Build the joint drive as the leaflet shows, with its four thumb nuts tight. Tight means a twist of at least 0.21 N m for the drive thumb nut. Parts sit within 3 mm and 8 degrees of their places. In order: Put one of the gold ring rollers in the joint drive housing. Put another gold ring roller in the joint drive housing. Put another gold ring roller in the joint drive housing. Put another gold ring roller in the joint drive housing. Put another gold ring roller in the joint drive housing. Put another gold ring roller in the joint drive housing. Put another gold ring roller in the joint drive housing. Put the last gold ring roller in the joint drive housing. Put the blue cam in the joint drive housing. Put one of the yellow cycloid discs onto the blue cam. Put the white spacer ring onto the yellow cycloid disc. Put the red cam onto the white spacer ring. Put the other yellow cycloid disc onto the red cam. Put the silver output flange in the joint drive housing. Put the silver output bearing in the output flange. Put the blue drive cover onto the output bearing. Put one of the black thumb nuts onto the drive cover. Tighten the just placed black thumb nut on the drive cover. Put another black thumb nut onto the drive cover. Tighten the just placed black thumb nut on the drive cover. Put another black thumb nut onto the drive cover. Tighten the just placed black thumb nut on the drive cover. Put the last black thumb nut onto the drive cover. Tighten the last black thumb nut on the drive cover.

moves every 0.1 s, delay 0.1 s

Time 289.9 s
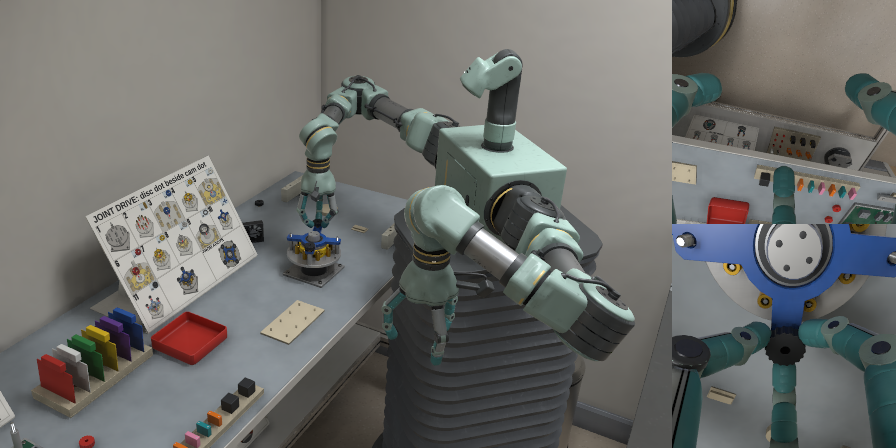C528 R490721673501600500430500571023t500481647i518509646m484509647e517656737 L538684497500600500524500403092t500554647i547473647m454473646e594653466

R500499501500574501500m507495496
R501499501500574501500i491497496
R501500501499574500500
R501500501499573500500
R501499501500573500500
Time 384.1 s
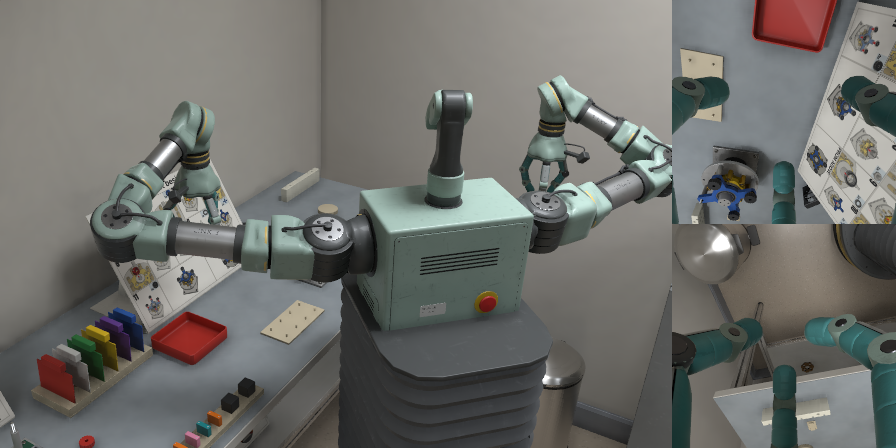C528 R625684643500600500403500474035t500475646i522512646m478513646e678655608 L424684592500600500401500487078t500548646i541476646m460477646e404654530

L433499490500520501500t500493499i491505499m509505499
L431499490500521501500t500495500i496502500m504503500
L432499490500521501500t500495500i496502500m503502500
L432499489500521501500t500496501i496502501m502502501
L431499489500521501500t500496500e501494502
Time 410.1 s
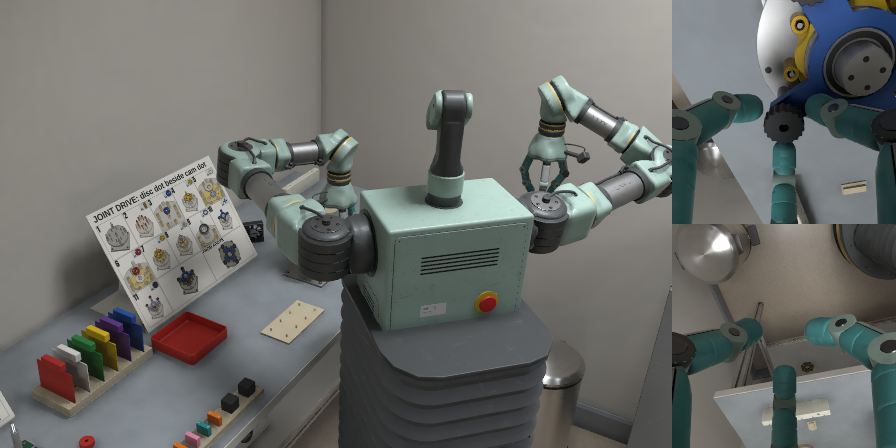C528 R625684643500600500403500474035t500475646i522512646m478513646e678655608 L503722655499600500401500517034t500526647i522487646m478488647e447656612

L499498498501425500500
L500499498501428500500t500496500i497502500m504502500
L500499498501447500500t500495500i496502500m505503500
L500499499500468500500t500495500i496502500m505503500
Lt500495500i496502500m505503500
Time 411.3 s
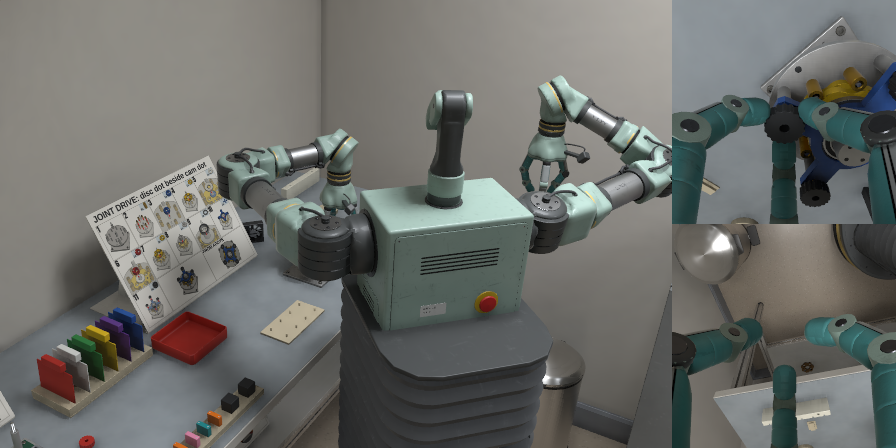C528 R625684643500600500403500474035t500475646i522512646m478513646e678655608 L503722655499600500433499426022t500520647i517490646m484491647e447662612

L500498499500556500500
L500498499500569500500
L499498499500573500500
L499499499500575500500
L499498499500575500500
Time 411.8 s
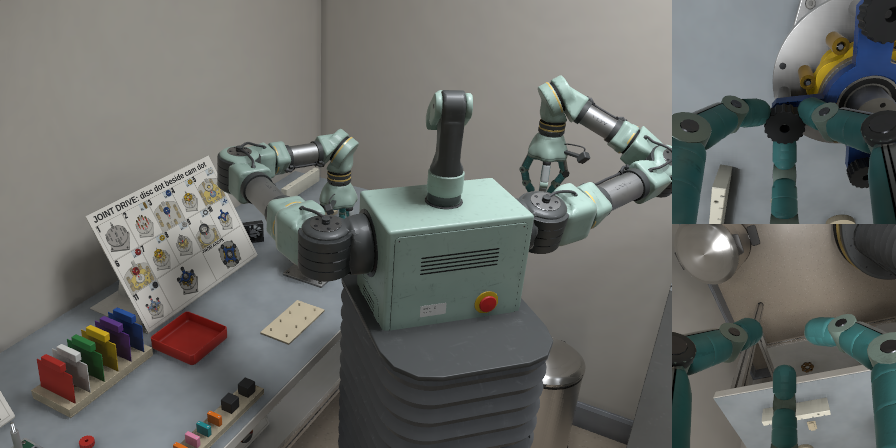C528 R625684643500600500403500474035t500475646i522512646m478513646e678655608 L503722655499600500401499485022t500520647i516490646m484491646e447658612

L499499499499576500500
L499498499499576500500
L499498499499576500500
L499498499500575499500
L499499499500575499500
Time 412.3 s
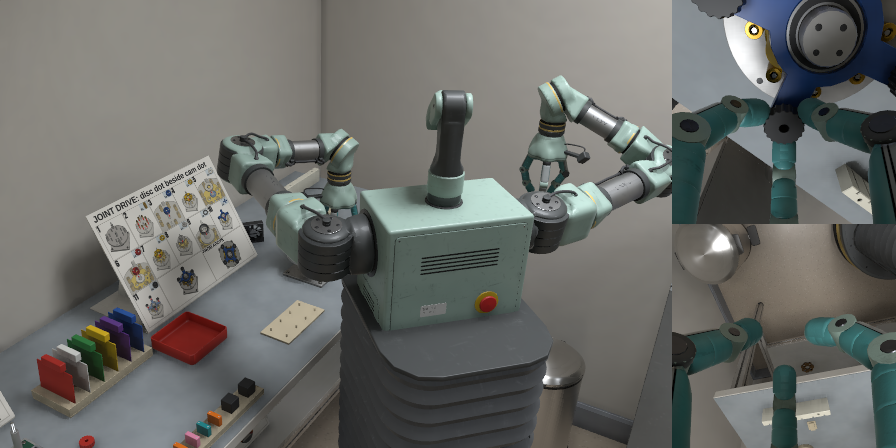C528 R625684643500600500403500474035t500475646i522512646m478513646e678655608 L503722655499600499437500577022t500519646i516490646m484491646e448652612

L499499499500575500500
L499499499500576500500i490508495
L500499499500576500500
L500498499500576500500
L499499499500576500500
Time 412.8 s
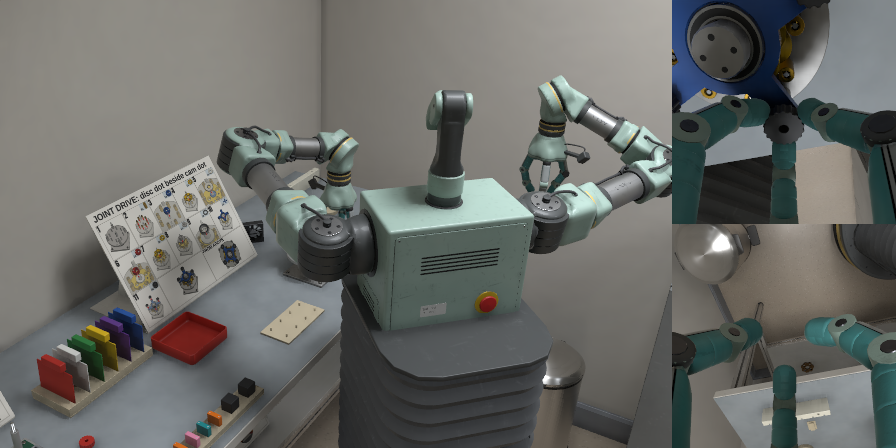C528 R625684643500600500403500474035t500475646i522512646m478513646e678655608 L503722655499600500534500594022t500519646i516490646m484491647e449648612

L499499499500576500500
L499499499499575500500
L500499499499575500500
L500498499499575500500
L500499499500576500500
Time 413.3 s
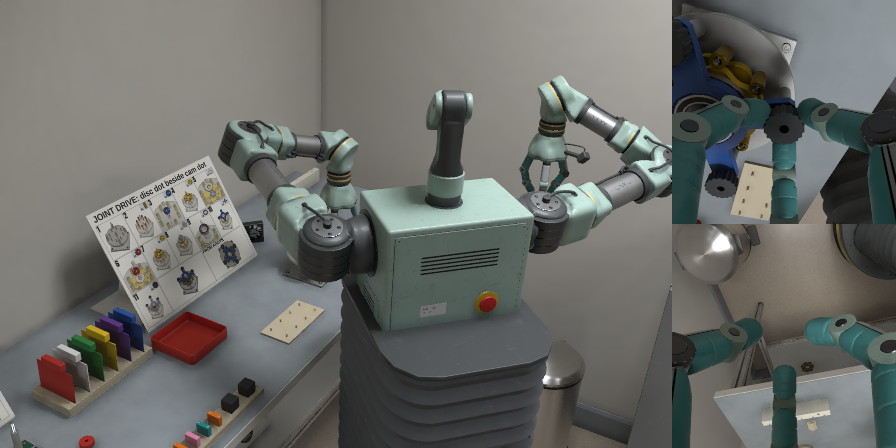C528 R625684643500600500403500474035t500475646i522512646m478513646e678655608 L503722655499600500600501508022t500519646i516490646m484491647e451643612

L500499499500576499500
L500499499500576499500
L500499499499576500500
L500499499500575500500
L500499499500575500500
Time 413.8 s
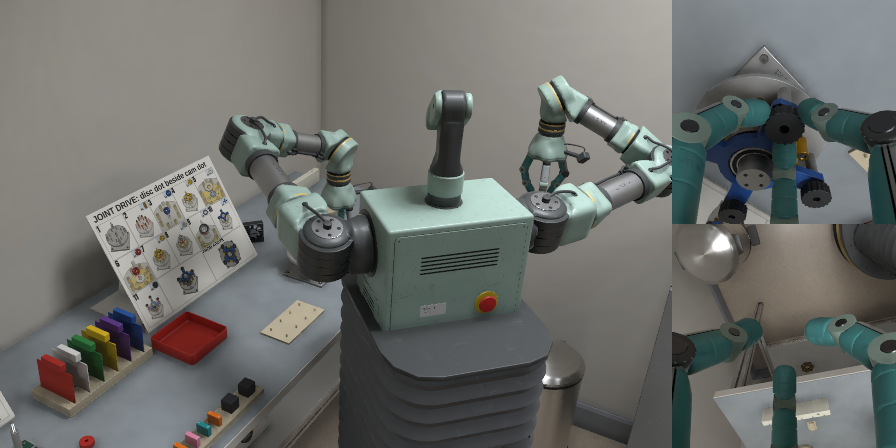C528 R625684643500600500403500474035t500475646i522512646m478513646e678655608 L503722655500600500566500425022t500519646i516490646m483491647e451641612

L500499499500575500500
L500499499499564500500
L500499499499542500500
hold
hold
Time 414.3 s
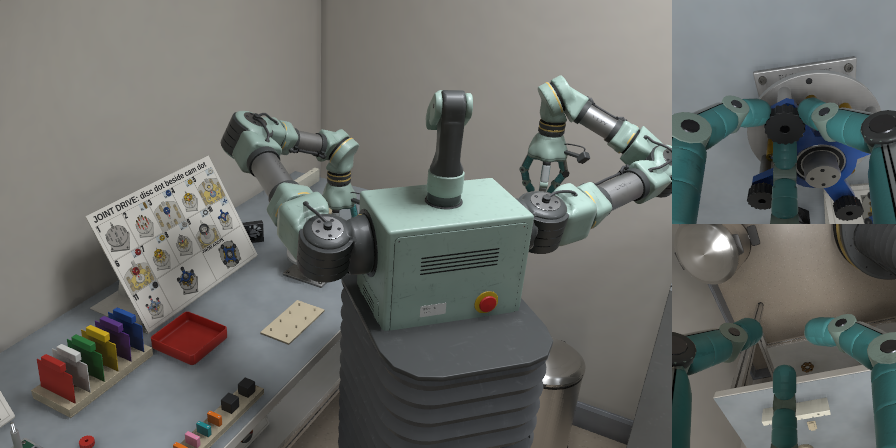C528 R625684643500600500403500474035t500475646i522512646m478513646e678655608 L503722655499600500479499402022t500520647i516490646m483491647e453639612

hold
hold
L499499498501499500500t500493497i493506496m510504496
L499499498501494500500t500498499i498502499m503501499
L499498498501476500500t500501500i501500500m499500500
L500499499500455500500t500502500i502499500m498499500
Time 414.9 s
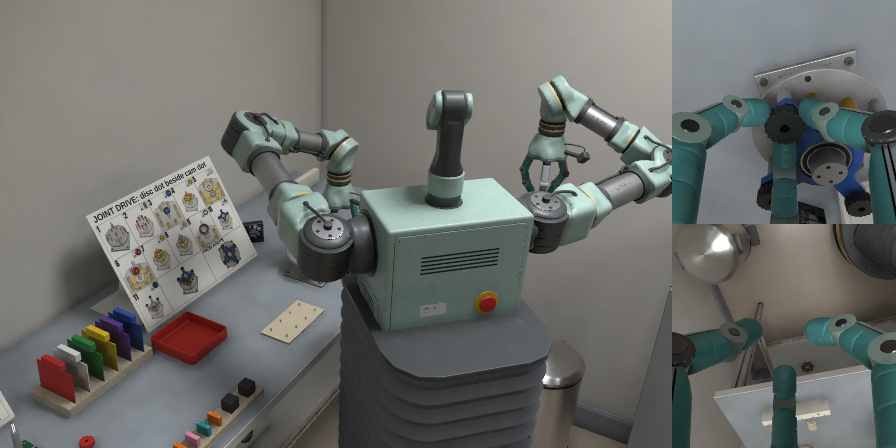C528 R625684643500600500403500474035t500475646i522512646m478513646e678655608 L503722655499600500475500403023t500520647i516490646m483491647e452639612

L500499499500438500500t500503500i502498500m497499500
L499499499500429500500t500504500i503497500m496499500
L499499498501426500500
L499499498501425500500m497499500
L499499498501425500500m499499500
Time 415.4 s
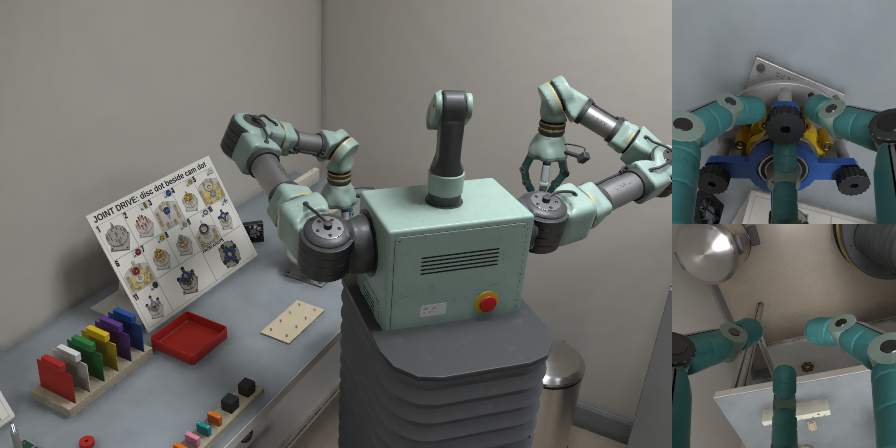C528 R625684643500600500403500474035t500475646i522512646m478513646e678655608 L503722655499600500558500418033t500525647i520488647m479489647e452641612

L499499498501424500500i501500500
L499499499501424500500
L500499499501424500500
L500499499501425500500
L499499498500425500500
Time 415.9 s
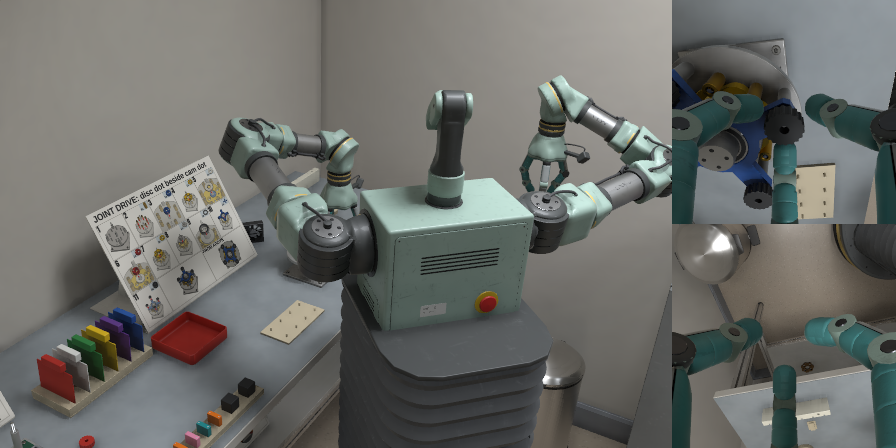C528 R625684643500600500403500474035t500475646i522512646m478513646e678655608 L503722655499600500600501498034t500525647i521488647m478488647e451643612

L499498499501425500500
L499498498501424500500
L499499499501424500500
L500499498501425500500
L500499499501425500500
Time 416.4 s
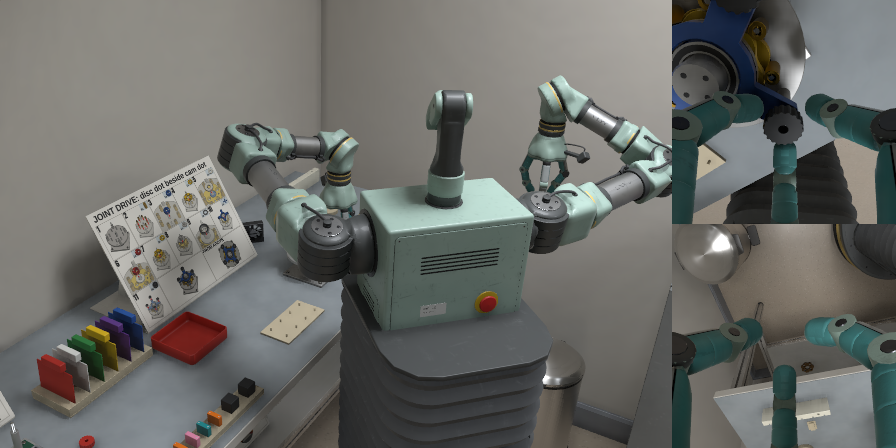C528 R625684643500600500403500474035t500475646i522512646m478513646e678655608 L503722655499600500553500585034t500525647i521488647m478488647e449646612

L500499499500425500500
L499499499500425500500
L499499499500424500500
L499499499501424500500
L499499498501424500500
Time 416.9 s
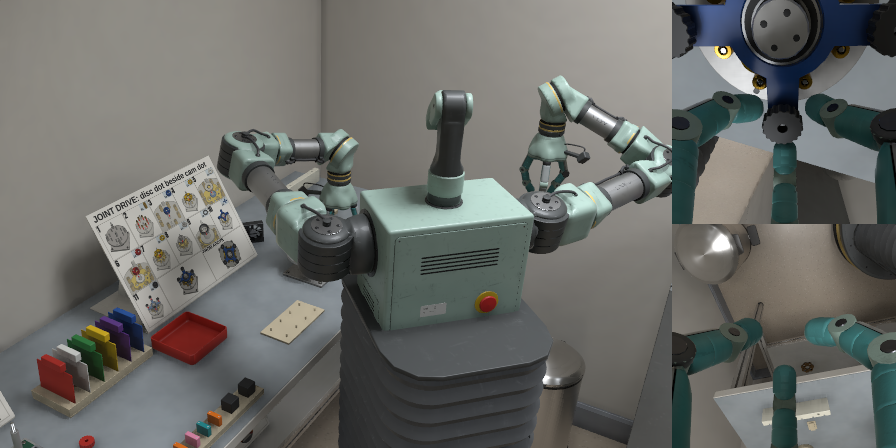C528 R625684643500600500403500474035t500475646i522512646m478513646e678655608 L503722655499600500454500589034t500525647i521488647m478488647e448651612

L499498498501425500500
L499499498501425500500
L500499499501425500500
L500499499500425500500
L500499499500425500500
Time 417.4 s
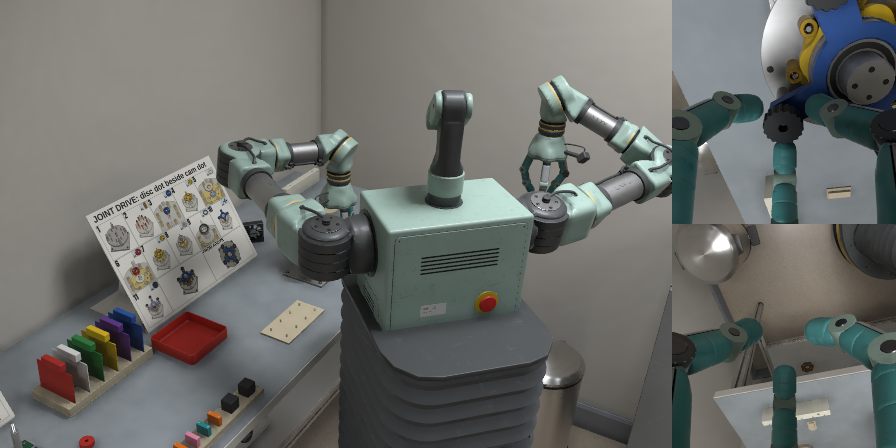C528 R625684643500600500403500474035t500475646i522512646m478513646e678655608 L503722655499600500400499506034t500525647i521488647m478488647e447656612

L499499499500428500500t500495500i496502500m505502500
L500499498501446500500m506503500
L499499498501468500500t500495500i496503500
Lt500494500i496503500m506503499
Lt500499500i496503500m502501499
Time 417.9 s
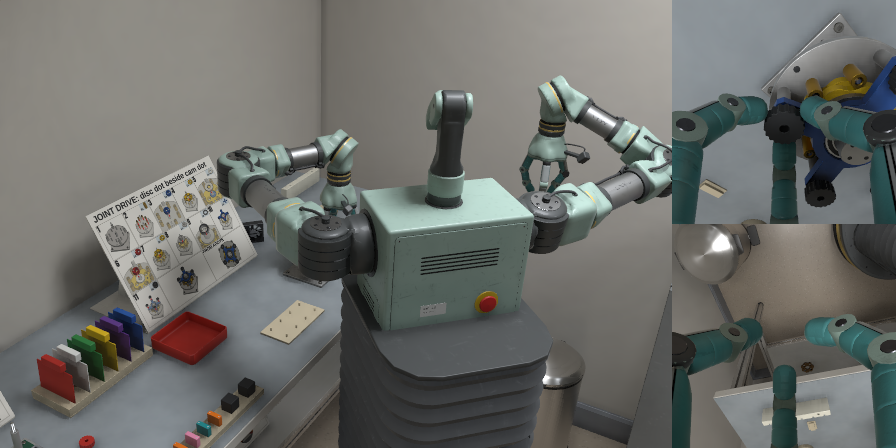C528 R625684643500600500403500474035t500475646i522512646m478513646e678655608 L503722655499600500431499428026t500521647i518489647m482490647e447662612

Lt500497499i497501499m504503498
L500499499t500494497i493504496m508505496
Lt500491496i490505494m511507494
Lt500493497i492504496m509506496
hold
hold
L499498498
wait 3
L499498498500523500500t500493497i492504496m509506495
L499498498499546500500m510506495
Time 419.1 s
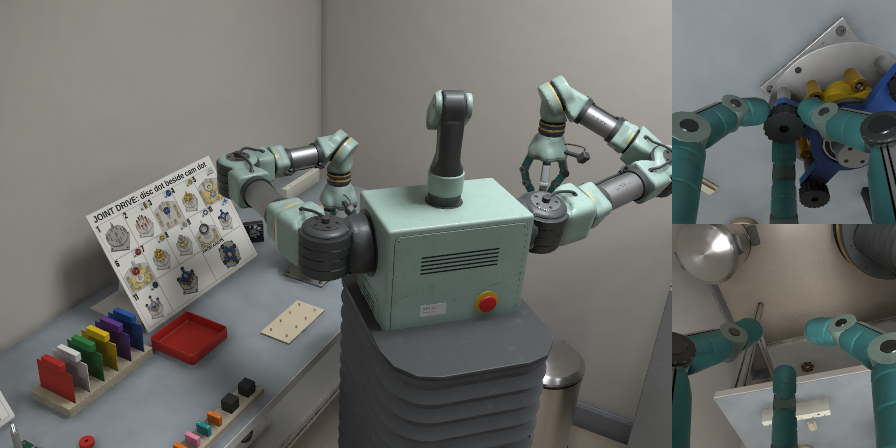C528 R625684643500600500403500474035t500475646i522512646m478513646e678655608 L503722655499600500433500426023t500520647i517490646m484490647e447662612

L499498498499566500500i491505496
L499498499499573500500i492506496
L499498498500575500500t500492496i491507495m512507494
L499498498500576500500i490508495m513507494
L499498498500576500500
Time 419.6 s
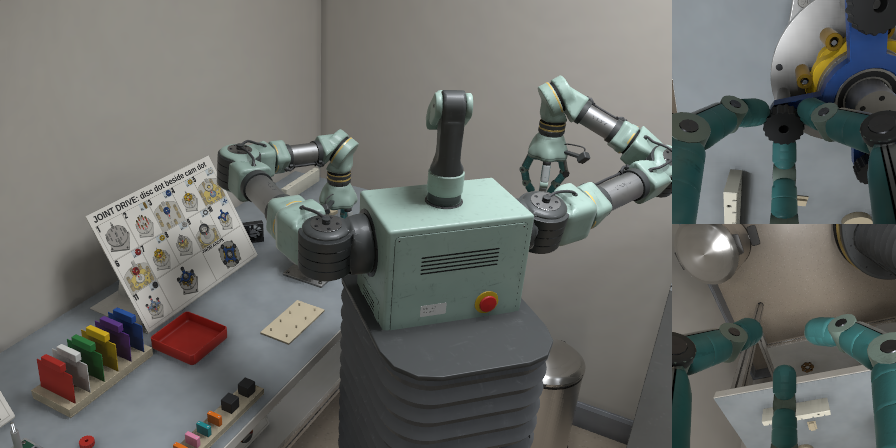C528 R625684643500600500403500474035t500475646i522512646m478513646e678655608 L503722655499600500400499505022t500519646i516490646m483491647e447656612

L499498499499576500500
L499498499499576500500
L499498499499576500500
L499498499500575500500
L499498499500575500500
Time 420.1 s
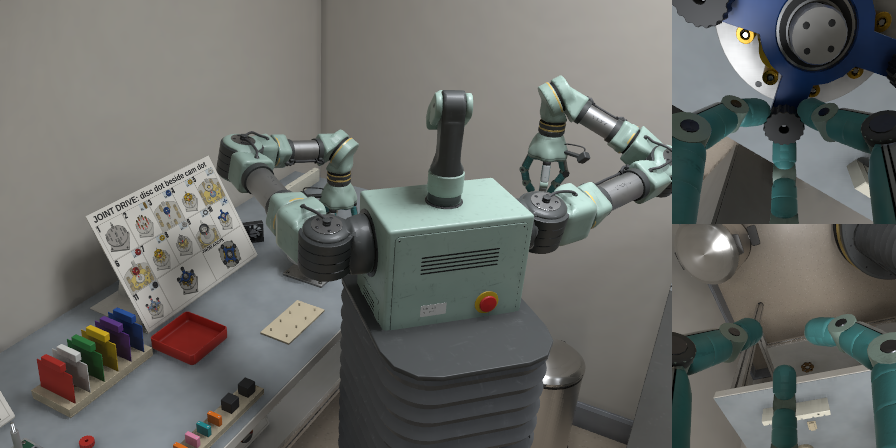C528 R625684643500600500403500474035t500475646i522512646m478513646e678655608 L503722655499600500454500589022t500519646i516490646m483491647e448650612

L499498498500575500500
L499498499500576500500
L499498499499576500500
L499498499499576500500
L499498499500576500500
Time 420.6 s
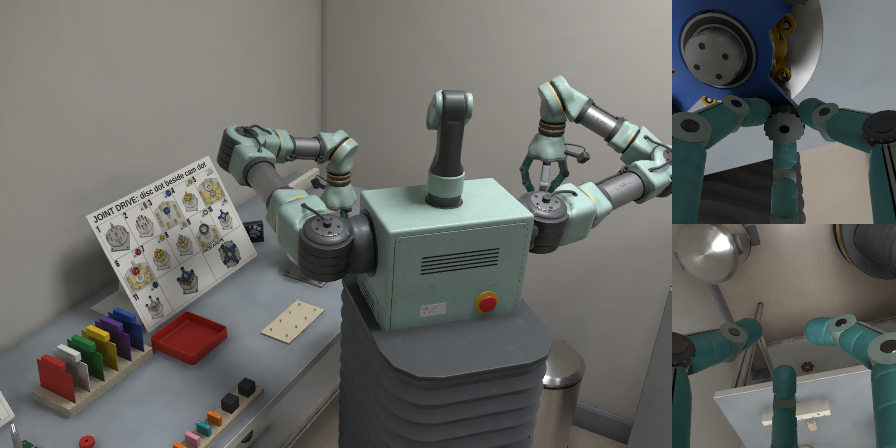C528 R625684643500600500403500474035t500475646i522512646m478513646e678655608 L502722655499600500553501585022t500520646i516490646m483491647e450646612

L499498499500576499500
L499498499500576499500
L499497499500576500500
L499497499500576500500
L500498498500576500500
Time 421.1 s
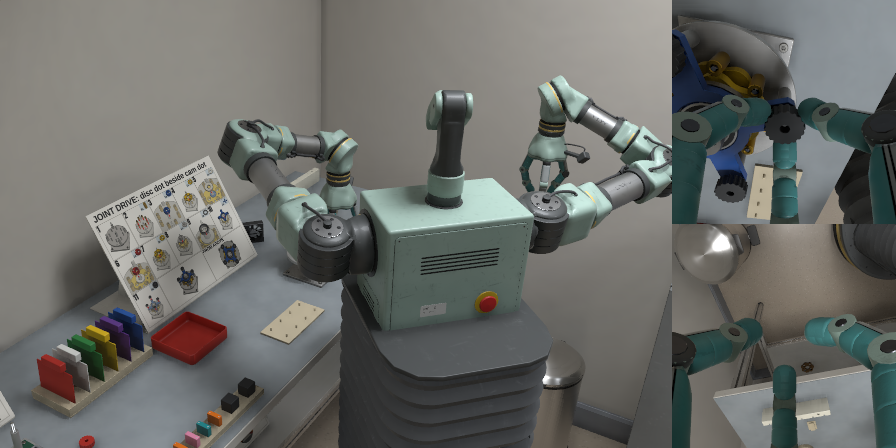C528 R625684643500600500403500474035t500475646i522512646m478513646e678655608 L502722655500600500600500508022t500520646i516491646m483491647e450643612

L500498498499576500500
L500498498500576500500
L499498499500576500500i490508494m516501493
L499498499500573500500
L499498499499561500500
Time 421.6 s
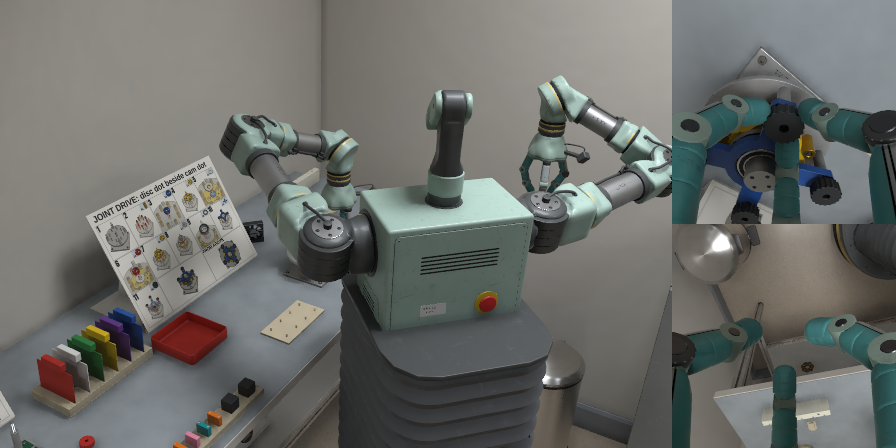C528 R625684643500600500403500474035t500475646i522512646m478513646e678655608 L502722655499600500557500418022t500520646i517490647m483493647e451640612

L500498499499545500500m513503495
L500497499499533500500
L500497498500527500500t500494498i491504496m508502497
L500498498500526500500m509502496
L500498498500524500500
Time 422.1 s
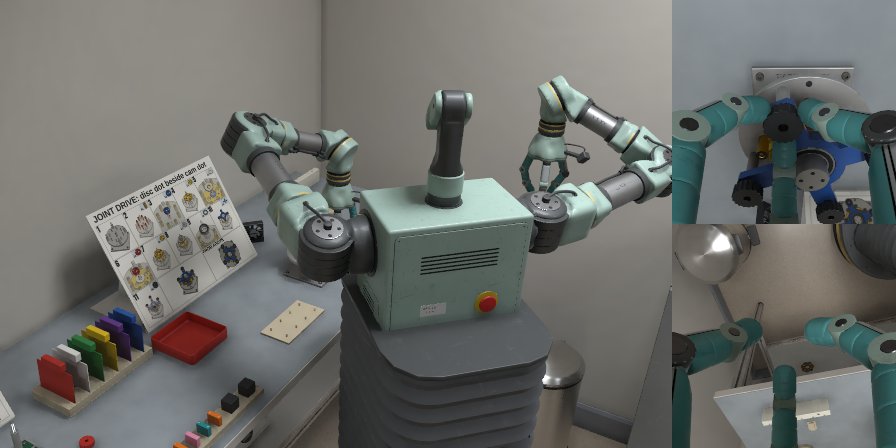C528 R625684643500600500403500474035t500475646i522512646m478513646e678655608 L502722655499600499495499400022t500519646i518491647m484491647e452639612

L500498498500517499500
L500498499500510499500
hold
L500498499500501500500
hold
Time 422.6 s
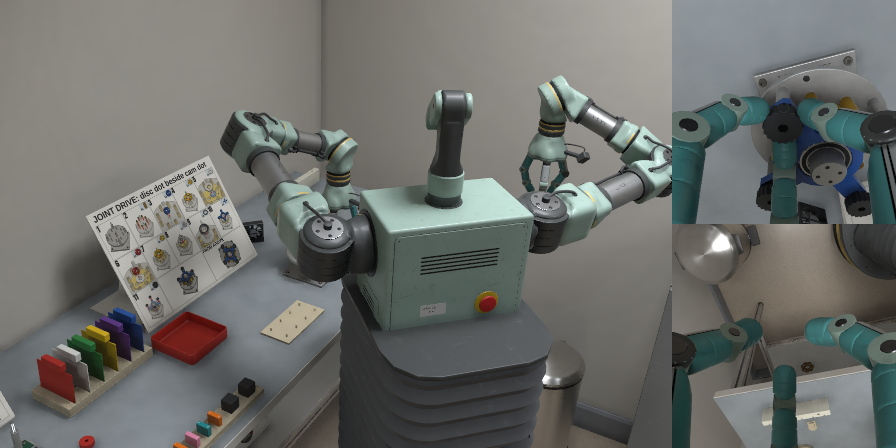C528 R625684643500600500403500474035t500475646i522512646m478513646e678655608 L502722655500600500473500404023t500519646i518490647m484491647e452639612

hold
L500498498500499500500t500497499i495503498m505501498
L500498498500495500500t500499500i500500501m501500500
L500498498500476500500t500502500i501499500m499499500
L499498499501455500500t500503500i502499500m498499500
L499499499501437500500t500504499i503498499m497498499
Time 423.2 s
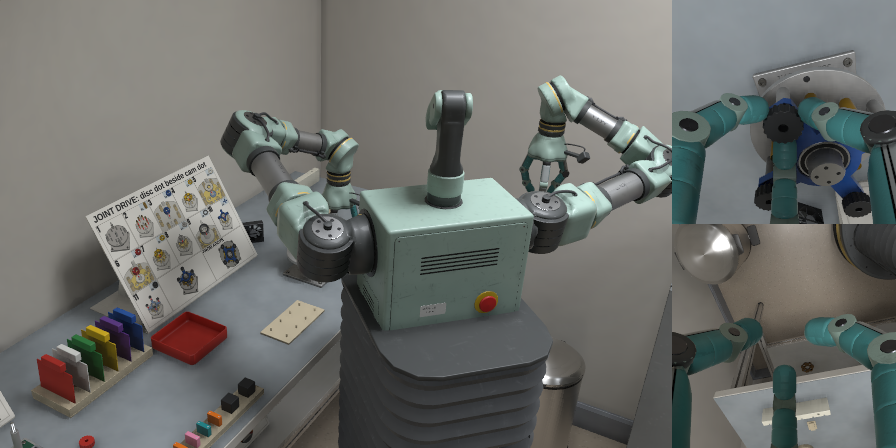C528 R625684643500600500403500474035t500475646i522512646m478513646e678655608 L502722655499600500478499402025t500520647i519490647m482490647e452639612

L499499499501429500500t500504500i504498500
L499499498500426500500t500502500i502498500m497498500
L499499498500425500500t500501500i501499500
L499499498501424500500
L499499499501424500500
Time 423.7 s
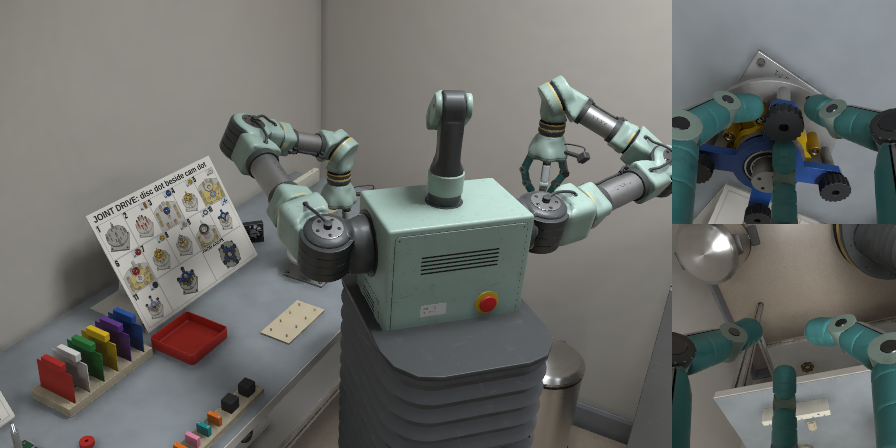C528 R625684643500600500403500474035t500475646i522512646m478513646e678655608 L502722655499600499572500431033t500525646i522488647m479488647e451641612

L499499498501424500500
L499499499501425500500
L499499499501425500500
L499499498500425500500
L500499499500424500500
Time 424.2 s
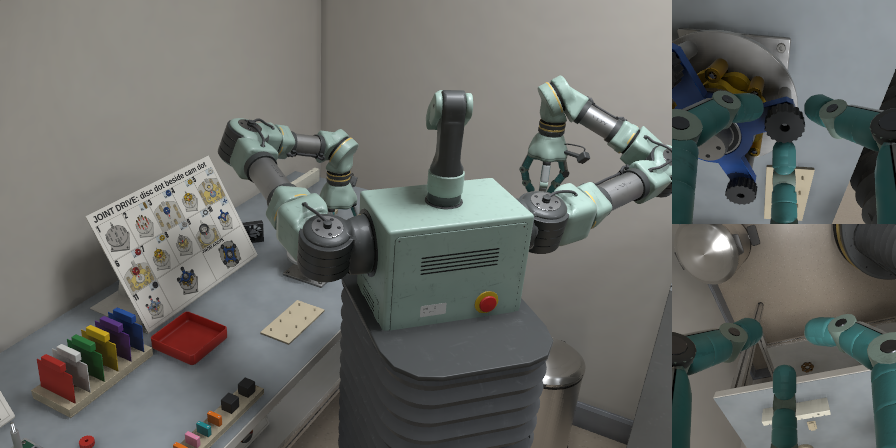C528 R625684643500600500403500474035t500475646i522512646m478513646e678655608 L502722655499600500598501517034t500525646i522488647m478488647e450643612

L500498499501424500500
L500499499501424500500
L499499498501425500500
L499499498500425500500
L499498499500425500500
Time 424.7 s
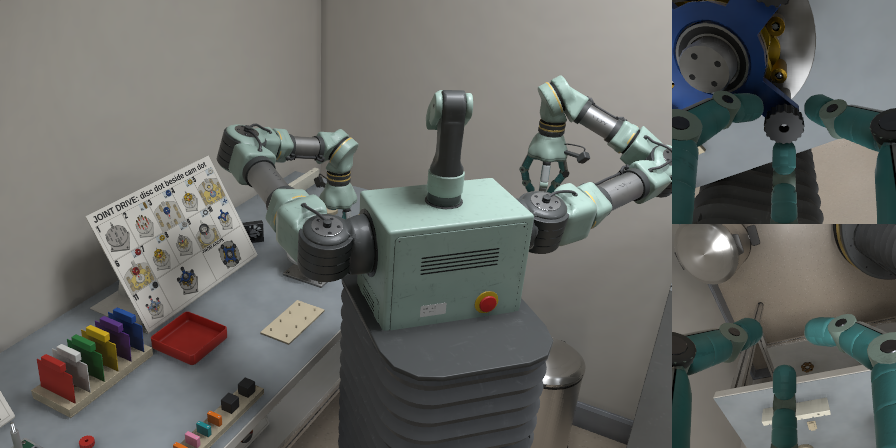C528 R625684643500600500403500474035t500475646i522512646m478513646e678655608 L502722655500600500525500597034t500525646i522488647m478488647e449648612

L499499499500425500500
L500499499501425500500
L500499498501424500500
L500499498501424500500
L499499499500424500500
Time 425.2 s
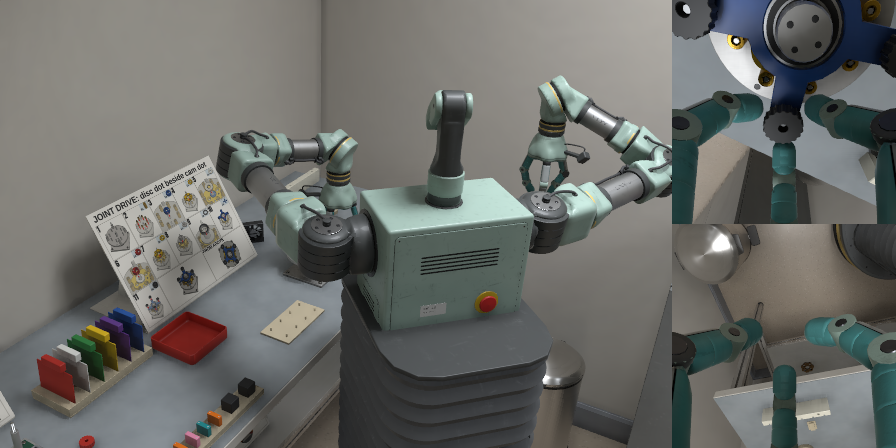C528 R625684643500600500403500474035t500475646i522512646m478513646e678655608 L502722655500600500438500578034t500525646i522488647m478488647e448651612

L499499499500425500500
L499499499500425500500
L499499499501425500500
L500499498501425500500
L500498498501428500500t500496500i496502500m504502500
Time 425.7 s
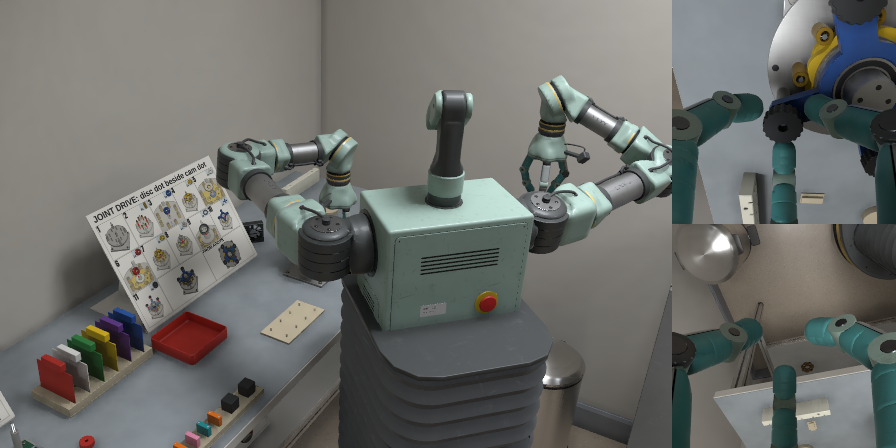C528 R625684643500600500403500474035t500475646i522512646m478513646e678655608 L502722655500600500401499486034t500525646i522488647m478488647e447657612

L500499498500446500500m505503500
L499499499500468500500t500496500i495503500m505503500
L499499499t500496500i495503500m505503499
Lt500496500i498501500m501501499
Lt500499500i498501499m503502499
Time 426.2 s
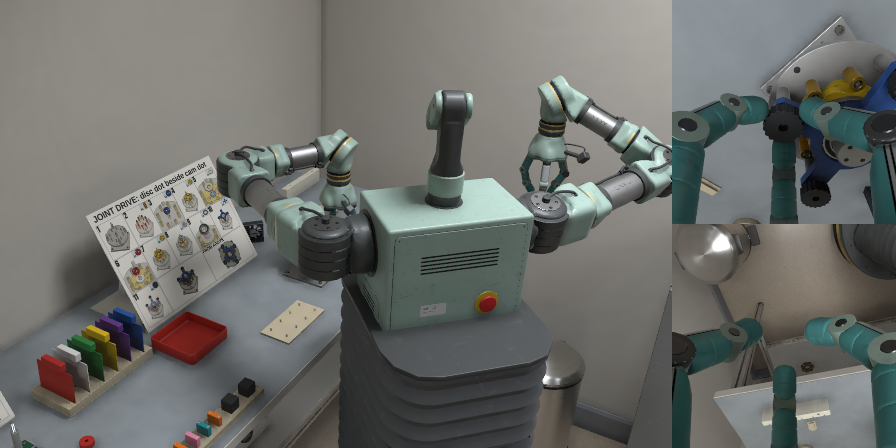C528 R625684643500600500403500474035t500475646i522512646m478513646e678655608 L502722655499600500432499427025t500520647i518490647m483490647e447661612

Lt500493497i489506495m511507495
Lt500487493i481511489m520512489
Lt500482491i476513485m524514485
L499499498500512500500t500483491
L499498498500534500500
L499498498500556500500
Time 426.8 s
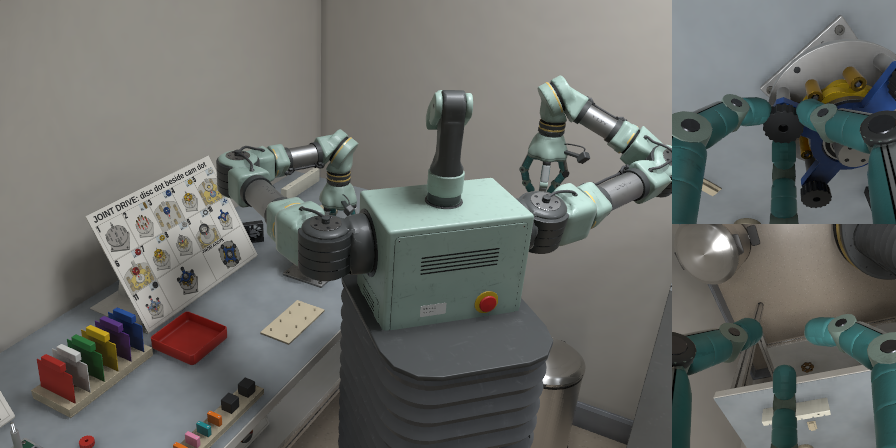C528 R625684643500600500403500474035t500475646i522512646m478513646e678655608 L502722655499600500425500434021t500518646i516490646m484491647e447661612

L499498499500569500500
L499498499499574500500
L499498499499575500500
L499498498499576500500
L499498498500576500500
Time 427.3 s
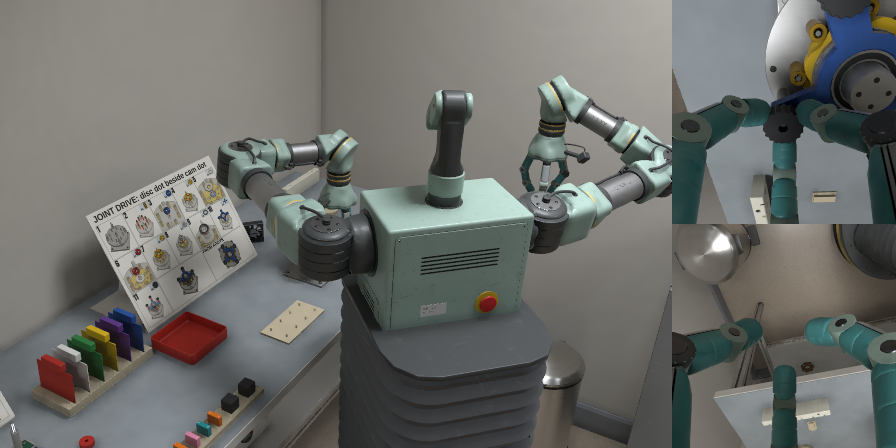C528 R625684643500600500403500474035t500475646i522512646m478513646e678655608 L502722655499600500401499515021t500518646i516490646m484491647e447656612

L499498498500576500500
L499498498500576500500
L499499498500576500500
L499498498499576500500i479514487m524511486
L499499498499576500500
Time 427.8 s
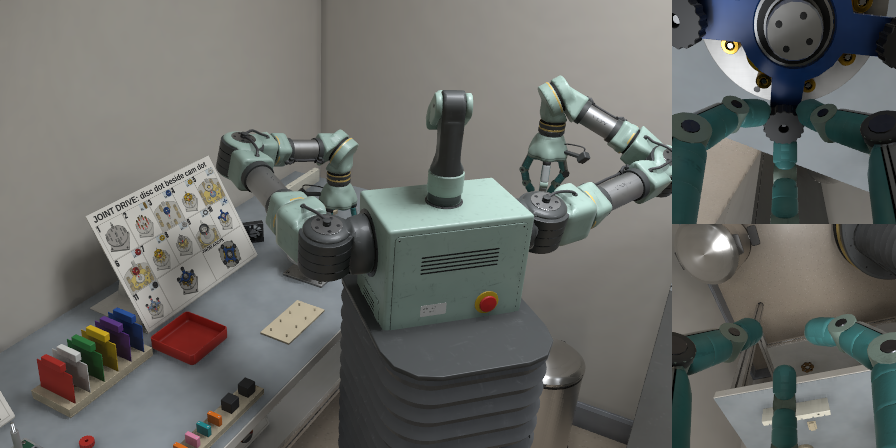C528 R625684643500600500403500474035t500475646i522512646m478513646e678655608 L502722655499600500464500593021t500518646i516490646m483492647e448650612

L499499499499576500500
L499499498500576500500
L499499498500575500500
L499499498500575500500
L499499499500576500500
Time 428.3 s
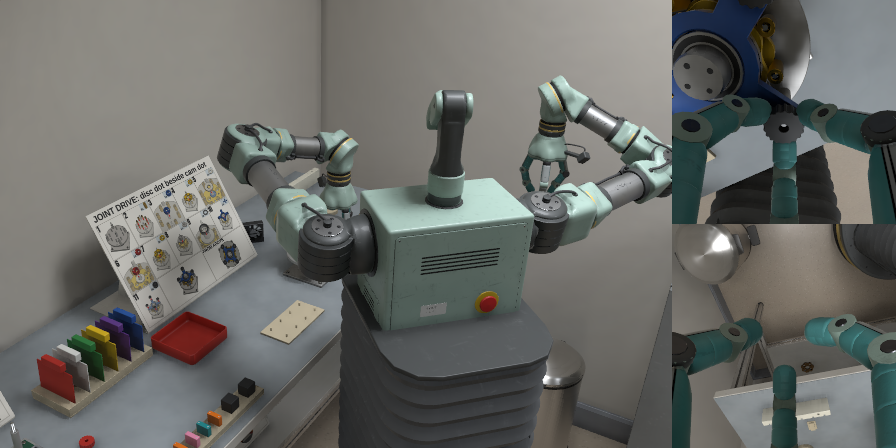C528 R625684643500600500403500474035t500475646i522512646m478513646e678655608 L503722655499600500562500579021t500518646i516491646m484491647e449646612

L499499499500576500500
L499499498500576500500
L499499498499568500500i481515487m526508486
L499499498499553500500
L499499498499539500500i484519487m528505485
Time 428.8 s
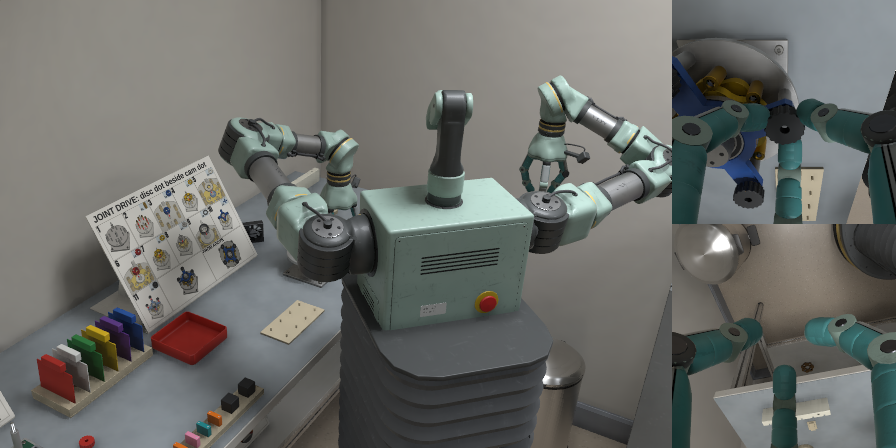C528 R625684643500600500403500474035t500475646i522512646m478513646e678655608 L503722655499600500600501490021t500519646i513487646m482495646e450643612

L499498499501485500500i484522486m528502486
Li486524486m528499486
Li487526486m528498486
hold
Lm525501487
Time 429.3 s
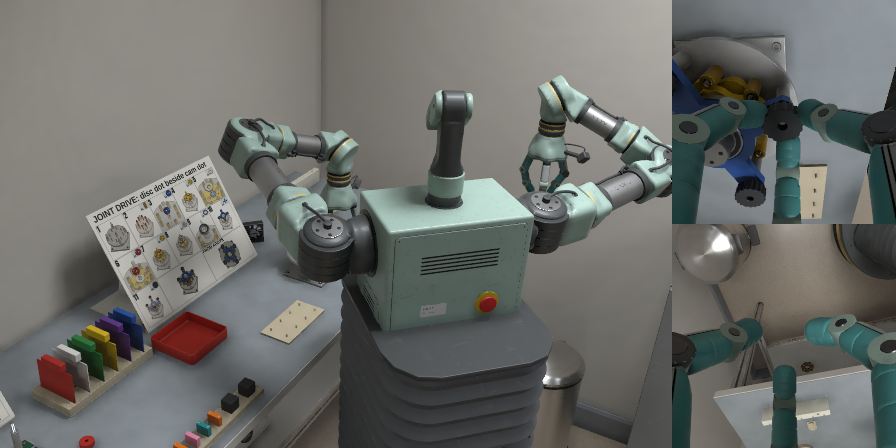C528 R625684643500600500403500474035t500475646i522512646m478513646e678655608 L502722654499600500600501496021t500519646i516488646m485495646e451643612

L500498502500504500500
L500498502500512500500m525500487
L500498502500519500500
L500498501501524499500i483525485
L500498501501523499500m526498488
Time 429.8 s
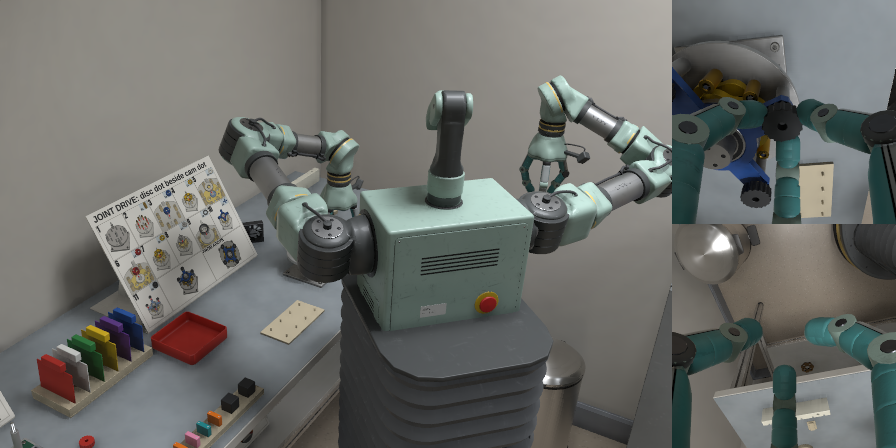C528 R625684643500600500403500474035t500475646i522512646m478513646e678655608 L502722655499600499599501485021t500518646i516487646m485495646e451642612

L500499499500496500500
L500499499i484527485m526497488
hold
hold
hold
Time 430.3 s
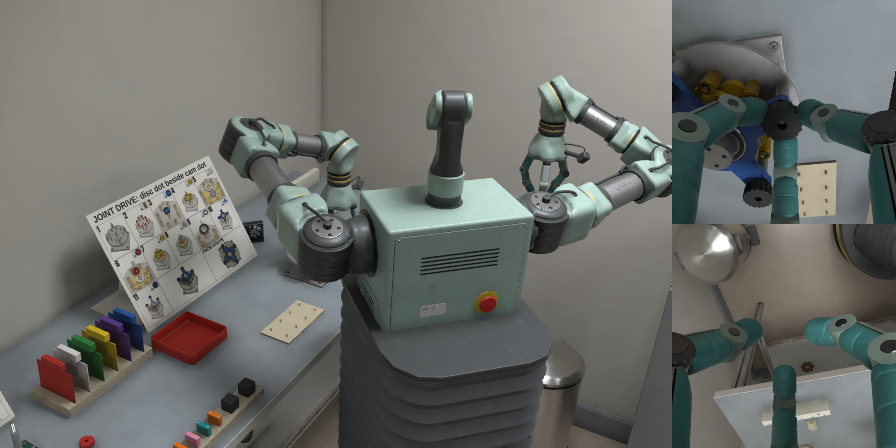C528 R625684643500600500403500474035t500475646i522512646m478513646e678655608 L502722654499600499599501486021t500518646i518489647m486493646e451642612

L500499500500508500500
L500499500500516500500
L500499500500523500500i482526484m524498488
L500499500500526499500
L500499500500527499500
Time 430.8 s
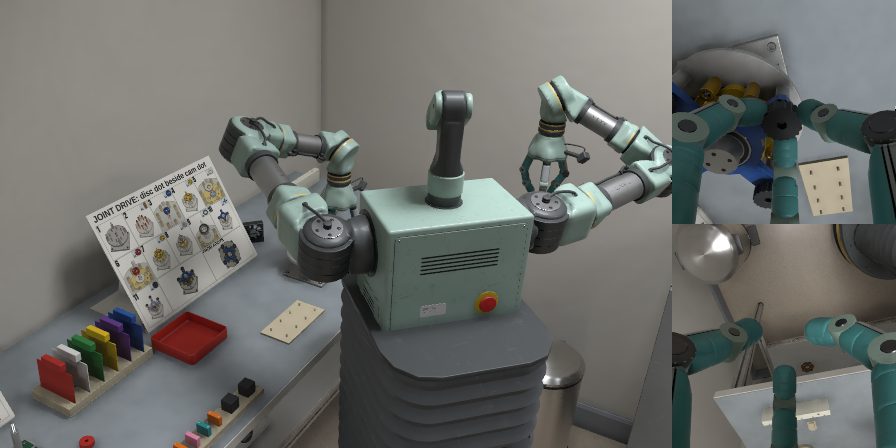C528 R625684643500600500403500474035t500475646i522512646m478513646e678655608 L502722654498600499596501472021t500518646i517488647m486493646e451642612

L501499500500526499500
L501499498499522500500m516508492
L501499496499516500500m502513498
L500499495499512500500t500481490i484520486m495515501
L500499495500510500500i484519486m492516501
